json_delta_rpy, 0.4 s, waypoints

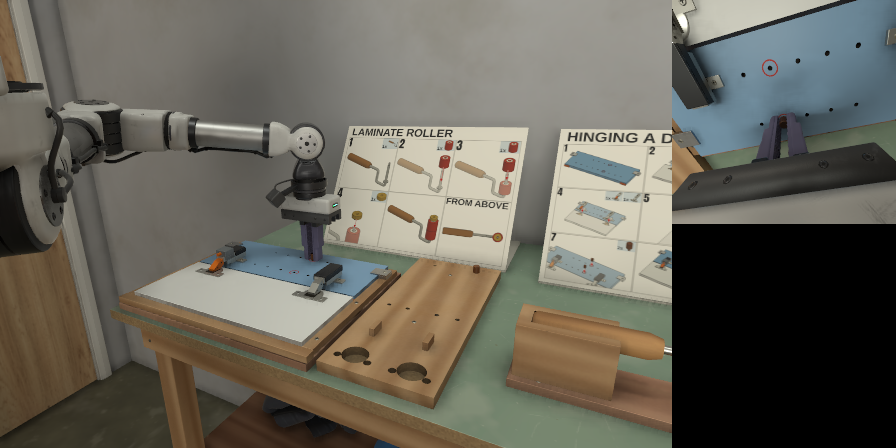R 740 -25 27, 0 0 -100, -1 100 0, 10. Base. Camera 65 -495 344, 81 50 -30, 51 -86 -4

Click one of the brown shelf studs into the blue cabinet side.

{"arm": {"position": {"x": 0.0, "y": 0.0, "z": 1.0}, "rotation": {"roll": 0.0, "pitch": 0.0, "yaw": 0.1}, "grip": 0.25}, "base": {"forward": -0.5, "left": -0.4, "turn_left": 0.0}}
